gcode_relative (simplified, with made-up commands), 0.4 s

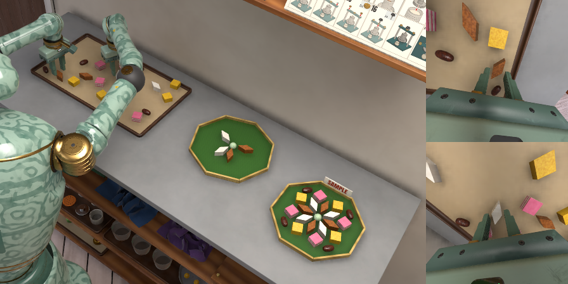R 704 -227 46, -1 -1 -100, -60 80 0, 31. L 666 -3 46, 0 1 -100, -85 53 0, 31. Base. Camera -796 -659 1377, 67 2 -74, 11 -99 8

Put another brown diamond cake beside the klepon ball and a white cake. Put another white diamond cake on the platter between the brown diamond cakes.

T1 G91 G1 X-0.1 Y1.4 Z-17.6 A0.5 B0.0 C0.0 S30.9
T2 G91 G1 X1.0 Y1.4 Z-17.5 A0.0 B0.5 C0.5 S30.9
